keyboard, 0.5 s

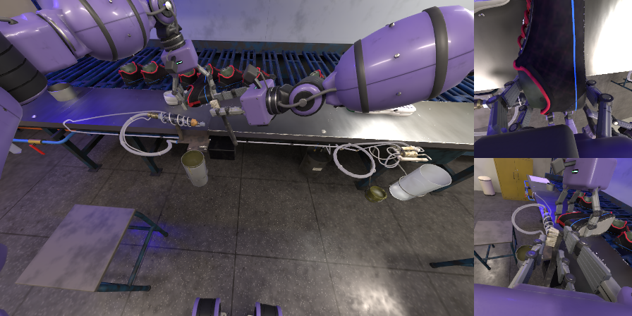R -51 273 420, -81 40 42, 46 0 89, 29. L -137 306 541, 25 97 2, 96 -25 13, 100. Camera 424, 0 77 64, 100 0 0

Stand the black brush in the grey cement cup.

R> a82 f6 s36 i8 j16 x29 L> x10
